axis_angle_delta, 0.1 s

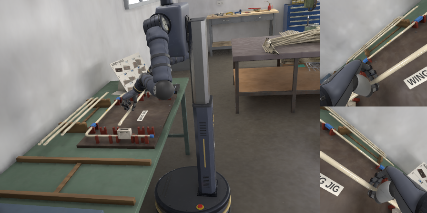R 307 -147 933, 9 1 -100, 100 2 9, 10, tips 15 32 125, 24 56 126, 6 57 125, -10 42 56, -22 42 51. L 300 153 932, 9 0 -100, -100 -3 -9, 10, tips 15 -33 124, 24 -58 125, 6 -58 125, -10 -43 56, -22 -42 51. Base. Camera -301 1628 1562, 25 -89 -37, -97 -23 -11

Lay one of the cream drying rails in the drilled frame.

right position: -6.3 -0.2 -0.1; rotation: -0.47 0.86 0.20 0.3; gripper: 0.0; thumb: 0.1 1.3 -0.4; index: -0.2 -0.9 -0.3; middle: 0.0 -0.4 -0.3; ring: 0.0 0.0 0.0; little: 0.0 0.0 0.0
left position: -6.3 -0.2 0.0; rotation: 0.26 0.97 -0.01 0.2; gripper: 0.0; thumb: 0.1 -1.0 -0.3; index: -0.1 0.5 -0.2; middle: 0.0 0.5 -0.2; ring: 0.0 0.0 0.0; little: 0.1 0.1 0.1
base: 0.0 0.0 0.0
